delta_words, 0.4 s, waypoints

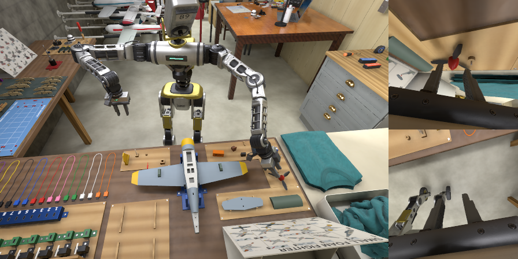R -385 674 764, 0 100 0, -100 0 -10, 36. L 407 802 482, 58 77 -27, 43 0 90, 40. Base. Camera 851, 0 72 69, 100 0 0

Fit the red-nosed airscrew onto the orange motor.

R right 0 L right 23 down 31 near 10 cw 1 B500500500
